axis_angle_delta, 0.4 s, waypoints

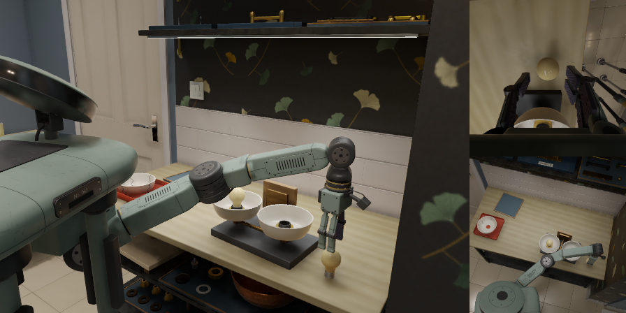R 427 -627 959, 0 -1 -100, -91 42 0, 65. Base. Camera -504 -594 1455, 93 24 -29, 26 -97 1

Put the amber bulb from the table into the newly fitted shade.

position: 0.0 0.2 -6.6; rotation: 0.01 0.02 1.00 17.1; gripper: 7.6
base: 0.0 0.0 0.0
